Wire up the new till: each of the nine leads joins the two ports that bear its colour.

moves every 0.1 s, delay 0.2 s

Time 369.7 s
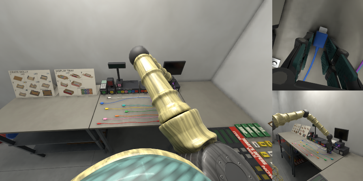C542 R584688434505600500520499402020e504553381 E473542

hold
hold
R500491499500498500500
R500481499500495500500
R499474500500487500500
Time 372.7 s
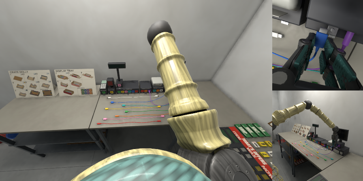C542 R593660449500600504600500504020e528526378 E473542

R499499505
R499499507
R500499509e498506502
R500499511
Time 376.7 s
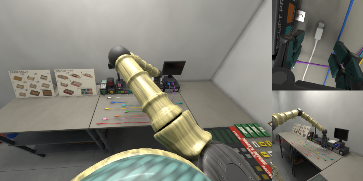C542 R554676436505600499503499400061e479549368 E473542

hold
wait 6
R501507499501500499463
R501514500
R501521500500500500500
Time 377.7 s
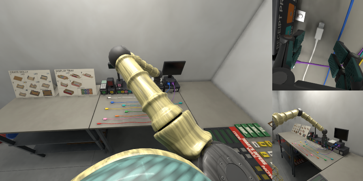C542 R554676437505600499504499400061e480550369 E473542

R501524500
R500520499e503514505
R499513500e500510502
R499506499500499500500e500506501
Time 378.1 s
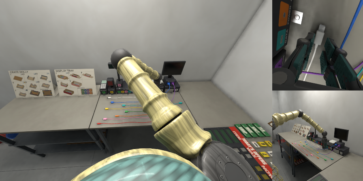C542 R555686436505600499504499400024e481555371 E473542

hold
hold
R500501500500500500490
R500501500500500500490
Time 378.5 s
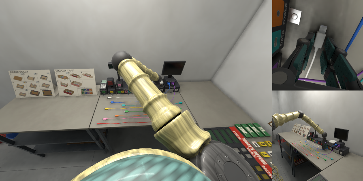C542 R554688436505600499505499400024e482557371 E473542

R500501500500500500490
R500500500500500500492
R500500500500500500492
R500500500500500500492
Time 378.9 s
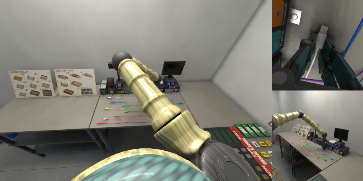C542 R554688436505600499505499400016e482557371 E473542

hold
hold
R500491500
R500480500500498500500
R500468499500492500500e497477493
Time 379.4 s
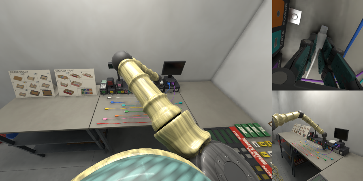C542 R554687436505600499505499400015e482555371 E473542

R502460498500487500500e497473491
R513459495500484499500e504470494
R526462491500482499500e514468498
R536463488500481500500e522465500
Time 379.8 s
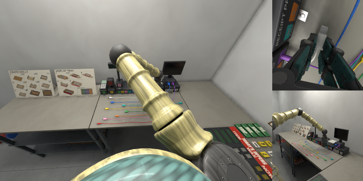C542 R556673436505600501519500402015e481547369 E473542

R542464485499479500500e528465501
R546469483499479500500e532468503
R550478482500479500500e538472506
R552489482500479500500
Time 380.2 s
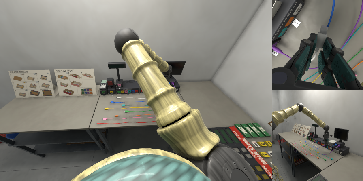C542 R575656429504600502551499414015e494528369 E473542

R555497481499478499500
R554502481500479499500e550486509
R548504482500481500500
R538506486500485499500
